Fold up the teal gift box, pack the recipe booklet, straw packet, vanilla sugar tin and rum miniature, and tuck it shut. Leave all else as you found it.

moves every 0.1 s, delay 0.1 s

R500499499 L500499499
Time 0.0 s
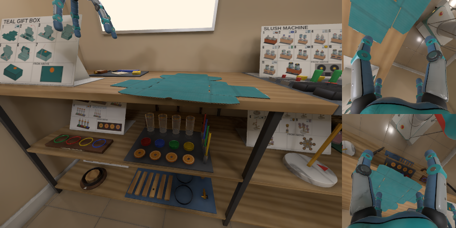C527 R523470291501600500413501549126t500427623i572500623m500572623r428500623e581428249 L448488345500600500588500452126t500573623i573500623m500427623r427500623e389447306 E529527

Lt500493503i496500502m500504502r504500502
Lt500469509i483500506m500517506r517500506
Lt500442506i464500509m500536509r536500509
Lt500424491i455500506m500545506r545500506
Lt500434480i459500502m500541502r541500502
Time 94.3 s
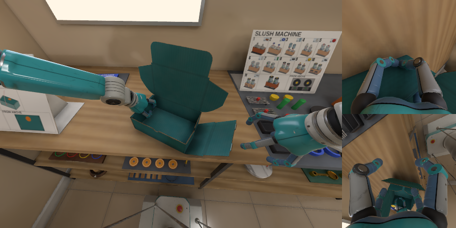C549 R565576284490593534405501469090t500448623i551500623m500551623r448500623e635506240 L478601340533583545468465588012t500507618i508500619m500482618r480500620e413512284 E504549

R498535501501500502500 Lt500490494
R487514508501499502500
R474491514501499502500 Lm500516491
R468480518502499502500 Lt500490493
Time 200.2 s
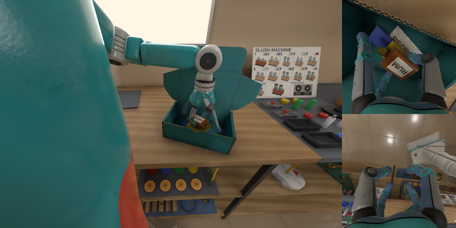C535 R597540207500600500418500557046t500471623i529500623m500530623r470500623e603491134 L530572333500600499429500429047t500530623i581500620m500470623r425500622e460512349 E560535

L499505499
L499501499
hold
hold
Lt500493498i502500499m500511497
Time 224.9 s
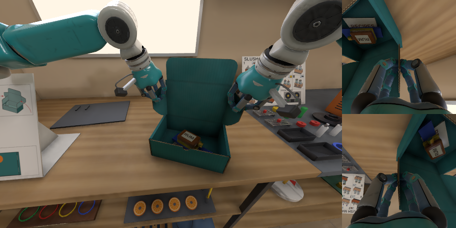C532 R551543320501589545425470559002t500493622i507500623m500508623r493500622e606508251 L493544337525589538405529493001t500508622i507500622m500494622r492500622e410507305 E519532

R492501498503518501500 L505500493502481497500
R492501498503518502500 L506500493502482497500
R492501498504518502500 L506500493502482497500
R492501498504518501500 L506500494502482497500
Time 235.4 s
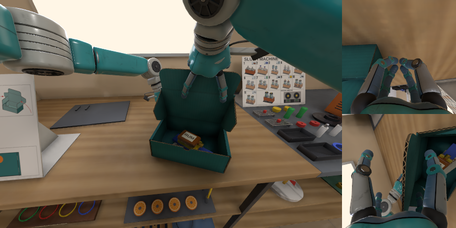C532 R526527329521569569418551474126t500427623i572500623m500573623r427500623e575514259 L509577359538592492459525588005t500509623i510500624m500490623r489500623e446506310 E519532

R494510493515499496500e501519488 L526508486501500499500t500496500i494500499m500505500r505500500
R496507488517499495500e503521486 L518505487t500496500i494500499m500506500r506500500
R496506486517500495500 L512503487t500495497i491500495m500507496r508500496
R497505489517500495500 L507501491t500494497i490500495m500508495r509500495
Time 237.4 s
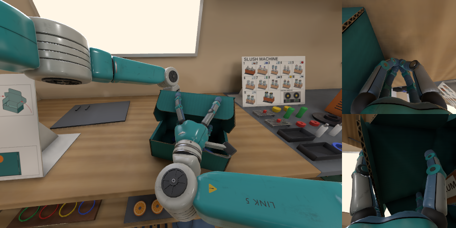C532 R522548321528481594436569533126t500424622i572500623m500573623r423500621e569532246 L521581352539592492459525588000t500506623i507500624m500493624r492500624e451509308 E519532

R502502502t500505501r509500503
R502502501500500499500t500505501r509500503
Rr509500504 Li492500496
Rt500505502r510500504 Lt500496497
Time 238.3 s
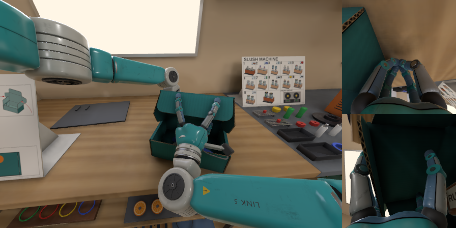C532 R522549322527473592437568538126t500427622i572500623m500573623r425500622e568530248 L521581352539592492459525588000t500507623i507500624m500493624r492500624e452509308 E519532

R500501495493501502500t500502501i489500500m500489500r504500502e505497504 Lr506500496
R498500489486501504500i489500500m500488500r503500502
R498497487482501505500i490500499m500490499r503500501 Lr506500497
R498494487481501505500t500502501i490500499m500490499 Lm500506497
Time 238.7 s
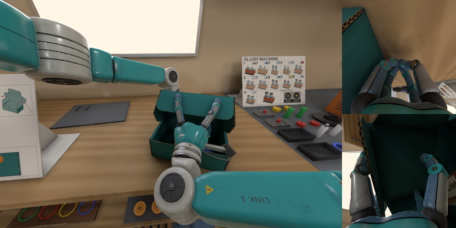C532 R521548318528490595434570527121t500426623i561500624m500561624r425500622e572528249 L521581352539592492459525588000t500506623i507500624m500493623r492500623e451509307 E519532

R498489489481501505500i489500500m500490500 Lt500496498
R498484491482501505500i488500500m500489500r502500501
R498481493482500505500i488500500m500488500
R497481492482500505500t500503501i498500500m500498500r504500502
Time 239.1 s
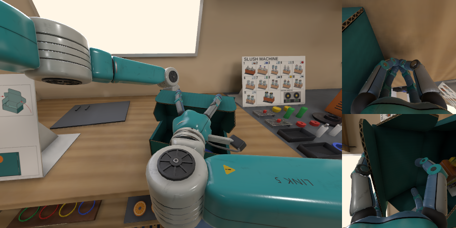C532 R520543314528519594428569507107t500428623i547500623m500548623r427500623e576527250 L521581352539592492459525588000t500507623i507500624m500493623r492500624e451509307 E519532

R496482491482500505500t500515503i486500499m500486499r521500505
R495483490482500505500t500525503i473500494m500473494r537500503 Li494500497
R495484490483500505500t500529501i466500490m500466490r543500499
R495485490483501505500t500497497i506500501m500506501r486500496
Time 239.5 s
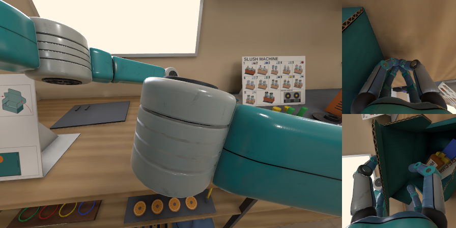C532 R519537310525546585423563489059t500452627i524500619m500524619r456500627e575526251 L521581352539592492459525588000t500507623i507500624m500493623r492500624e451509307 E519532

R496486490482501505500t500495497 Lt500497498
R496485492483500505500t500502497m500520505
R497483496483500506500t500512498e493486512 Lr506500497
R499481499482500506500t500507499i493500498m500492498r508500501e505463526
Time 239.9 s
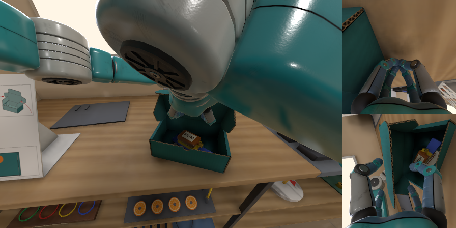C532 R517531307521568570418551474073t500454623i540500623m500540623r433500624e571522254 L521581352539592492459525588000t500507623i507500624m500493623r492500624e451509307 E519532

R500480501482500505500t500501500i502500500m500501500r499500499e510453529
R502479503482501505500t500502500r506500499e507458523
R502478505482500506500r507500498e505465517
R502477508482500506500m500503500r509500499e505466514 Lm500505497
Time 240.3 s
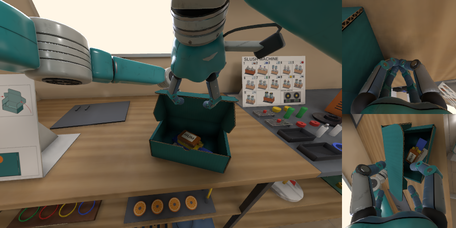C532 R517523308515586549415536462070t500457623i541500623m500540623r440500624e575504265 L521581352539592492459525588000t500507623i507500624m500493623r492500624e451509307 E519532

R503479511482500505500i501500500r510500499e503465512
R504483514482500505500r511500500e503466510
R504491517483500506500r512500500e502469508
R504499519483500506500t500506499i492500499m500492499r507500500e500472506
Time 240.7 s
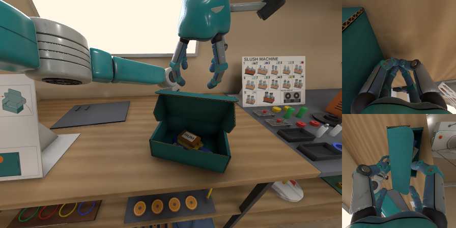C532 R519517314507597524413518455070t500458623i542500623m500542623r452500623e576489269 L521581352539592492459525588001t500507623i507500624m500493623r492500624e451509307 E519532

R505503521482500506500t500515497i479500495m500480495r517500498e495473505
R505503522482500505500t500499500i501500500m500501500r504500500e485477504 Lt500497498
R504502520484500505500
R503503517486500505500r496500501
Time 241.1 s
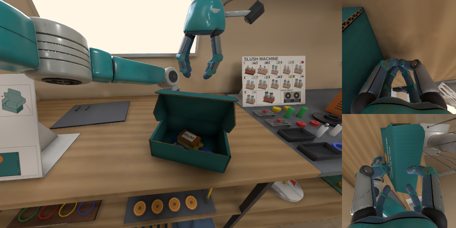C532 R521519323500600497412498453061t500462622i536500623m500536622r461500623e569479271 L521581352539592492459525588001t500507623i507500624m500493623r492500624e451509307 E519532

R503502513489500504500m500506501
R502501507494500502500
hold
hold
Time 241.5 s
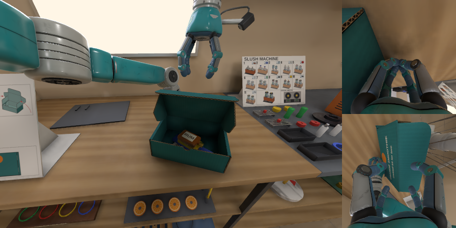C532 R521520326496599486412490453070t500458623i541500623m500541623r459500623e560476272 L521581352539592492459525588001t500507622i507500624m500493623r492500624e451509307 E519532

R500505496508500497500
R498513493515500495500 Li495500497
R499516492518499495500
R498515492518499495500
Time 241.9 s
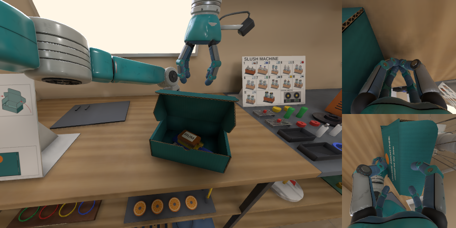C532 R521525325501600505412503452070t500458623i541500623m500542623r459500623e570483271 L521581352539592492459525588001t500507622i508500624m500493623r492500624e451509307 E519532

R497516492518499495500 Lt500497498
R497517492518499495500
R498519492517500495500
R498522492517500494500
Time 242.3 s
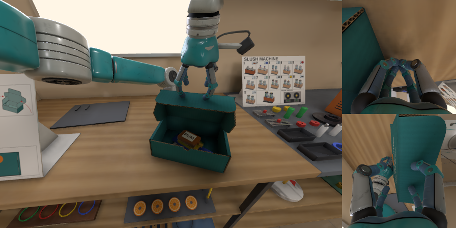C532 R520532323508595531414522454069t500458623i541500623m500541623r459500623e578489269 L521581352539592492459525588001t500507622i508500624m500493623r492500624e451509308 E519532

R498524492518500494500
R499525492518500495500i502500501
R499526493517500495500 Lt500501500i500500501m500501500r502500500
R499527493517500494500m500502500 Li500500501
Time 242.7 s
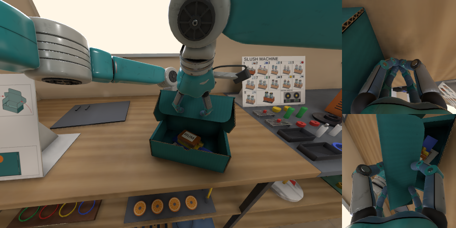C532 R520541320515582556416540463073t500455623i542500623m500541623r455500623e580496267 L521581352539592492459525588002t500508622i508500624m500493623r492500624e451509307 E519532

R498530491513500495500t500504500 Li499500500
R498531491510501497500t500506501r505500500
R499525495507501498500m500499500
R499524495504500499500t500503500r504500499 Lt500504499i500500498m500500498r502500498
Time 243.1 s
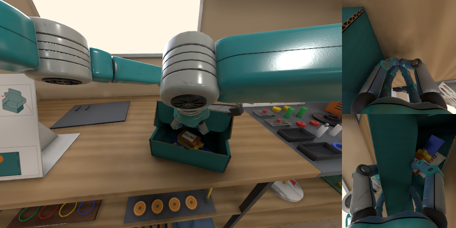C532 R519553317519571568418550471072t500458624i543500624m500543623r457500623e578503265 L521581352539592492459525588004t500509623i508500625m500492624r492500625e451509308 E519532

R498519491497500501500i498500499 Lt500496495i488500491m500511491r514500491
R497514487490500503500 Lt500487490i477500481m500522482r524500481
R497510487484500504500t500504500m500497500 Lt500482487i472500476m500528476r529500475
R497505489483500504500 Lt500489493i481500485m500519485r521500484
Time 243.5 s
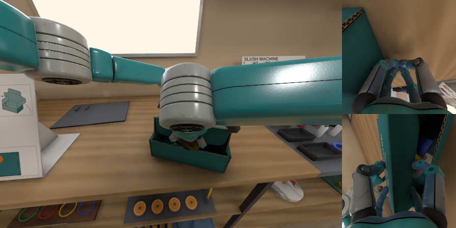C532 R517559313516579559417543465073t500457623i543500623m500544623r457500623e578507263 L521581352539592492459525588000t500507619i505500621m500494621r495500622e451509307 E519532

R498502493489500503500i497500500m500496500r505500500 Lt500497498i490500494m500510494r511500493
R499500496 Lt500504502i499500500m500501500r502500499
Rt500504499r506500500 Li499500500m500501500r502500499
Ri497500500
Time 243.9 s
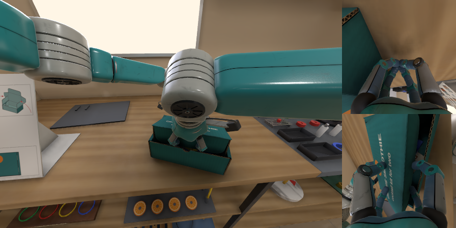C532 R517560311514585552416537461072t500458623i543500623m500543623r456500623e579507263 L521581352539592492459525588005t500510621i507500622m500492622r494500623e451509307 E519532

Rm500496499r507500500 Li498500499m500502498
Ri496500500 Lt500496498i492500495m500508495r509500495
Rm500496499r508500500 Lt500488493i481500486m500519486r520500485
Lt500483488i475500478m500526478r527500477
Rm500496500 Lt500491494i483500488m500517488r518500487
Rr509500500 Lt500498499i493500496m500507496r508500495
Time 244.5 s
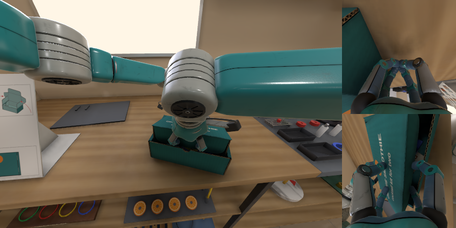C532 R517560311514585552416537461070t500458623i542500623m500542623r456500623e579507263 L521581352539592492459525588000t500507619i505500621m500493620r495500621e451509307 E519532

Rt500504500 Lt500504502i501500501m500499501r501500500
Rr509500499 Lr501500499
Ri496500500r510500499 Lr501500499
Ri496500499 Lt500499500i498500499m500503498r503500498
Rr510500498 Lt500491495i486500490m500514490r515500490
Ri495500499 Lt500484489i476500480m500524481r524500480
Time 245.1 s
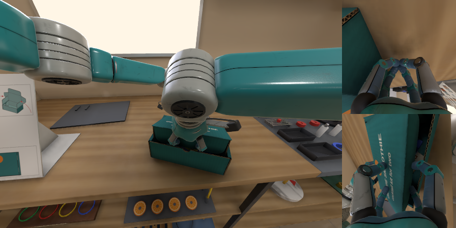C532 R517560311514585552416537461070t500459623i542500623m500542623r457500624e579507263 L521581352539592492459525588005t500510620i507500622m500491621r494500622e451509307 E519532

Rt500503499r511500498 Lt500487491i480500484m500521484r521500483
Rm500496499 Lt500495497i489500493m500511493r512500492
Lt500502501i499500500m500501500r502500499
Lt500503501i501500501m500499501r499500500
Ri496500500r511500498
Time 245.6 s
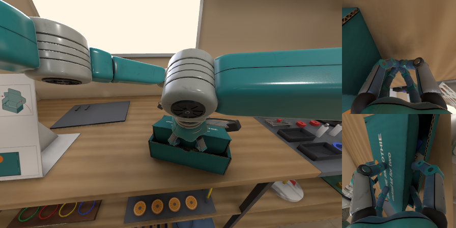C532 R517560311514585552416537461069t500459623i542500623m500542623r457500623e579507263 L521581352539592492459525588004t500509620i506500621m500492620r494500621e451509307 E519532

Rt500502500
Rm500496500 Lt500497499i495500497m500506497r506500497
Rr511500498 Lt500488494i484500488m500517488r517500488
Rr512500498 Lt500482488i475500478m500525478r526500478
Rt500502500 Lt500489493i483500487m500517487r517500487
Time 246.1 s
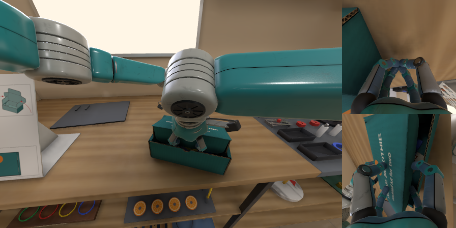C532 R517560311514585552416537461069t500459623i542500623m500541623r458500623e579507263 L521581352539592492459525588002t500508619i505500620m500493619r495500620e451509307 E519532

Lt500497498i493500496m500507496r508500495
Lt500503502i502500502m500498502r499500501
Lr499500501
Rt500501500
Rm500497500
Lt500493495i489500492m500511492r511500492
Rr512500499 Lt500485490i479500483m500521483r521500483
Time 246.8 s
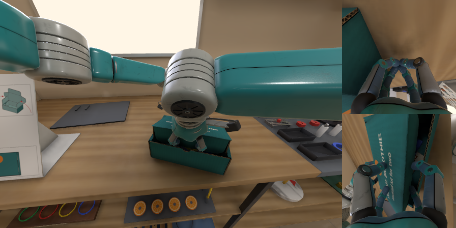C532 R517560311514585552416537461069t500459623i542500623m500542623r458500623e579507263 L521581352539592492459525588005t500509620i506500621m500491620r494500621e451509307 E519532

Lt500485490i479500483m500521483r522500483
Lt500493496i488500492m500511493r512500492
Lt500501500i498500500m500502500r503500499
Lt500503501i502500502m500498502r498500502
hold
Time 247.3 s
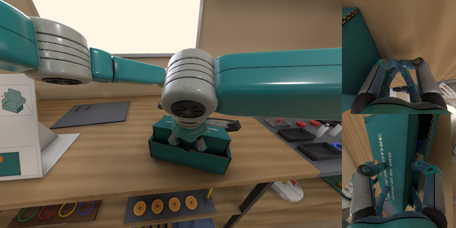C532 R517560311514585552416537461069t500459623i541500623m500542623r458500623e579507263 L521581352539592492459525588006t500510620i506500621m500491620r494500621e451509307 E519532

hold
Rt500501500 Lt500496499i495500497m500506497r505500497
Rm500497499 Lt500487494i484500488m500516489r516500488
Rr512500498 Lt500481488i476500478m500525479r525500478
R500499499497500500500t500492500i506500500m500506500r504500500 Lt500488493i484500488m500516488r517500488
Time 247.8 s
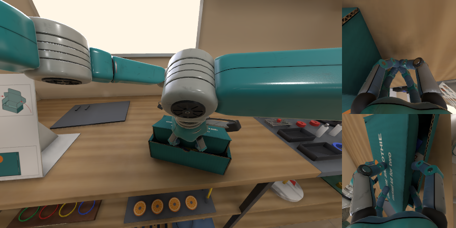C532 R517560311514585552416537461069t500459623i541500623m500541623r458500623e579507263 L521581352539592492459525588001t500507620i505500619m500493618r495500619e451509307 E519532

R500498498494500501500t500481500i517500500m500517500r493500501 Lt500496498i494500497m500507497r507500496
R500498498490500502500t500480499i520500499m500520499r489500501 Lt500502501i503500502m500498502r498500502
R500499498486500503500t500489499i518500498m500518498r487500500 Lt500502501m500498502
R499500499487500503500t500498499i513500498m500512498r489500499 Lt500501500
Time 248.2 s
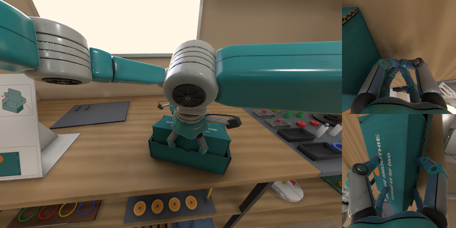C532 R517560310511591539414528457107t500440623i560500623m500560623r448500624e579506263 L521581352539592492459525588006t500510621i507500621m500490620r493500621e451509307 E519532

R499499498492500502500t500502500i501500500m500501500r492500499
R499499497495500501500i496500501m500496501r494500499 Lt500492495i488500493m500511492r511500492
R499499497496500501500 Lt500485490i477500483m500521483r521500483
R499500497495500501500 Lt500485490i477500483m500521483r521500483
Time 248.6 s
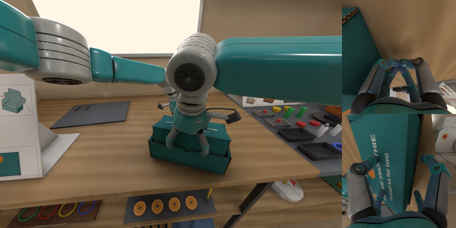C532 R516560309508595530414522455107t500441623i561500623m500561623r440500623e579506263 L521581352539592492459525588002t500508620i505500620m500493618r495500620e451509307 E519532

R499501498492499502500i498500500 Lt500492495i487500492m500511493r511500492
R499502498490499503500t500501501m500499500 Lt500499500i496500499m500502500r502500499
R499503498489500503500t500503501i495500501m500494501r506500501 Lt500503501i501500501m500498502r498500502
R500504498488500503500t500508501i490500501m500488501r513500502 Li500500501
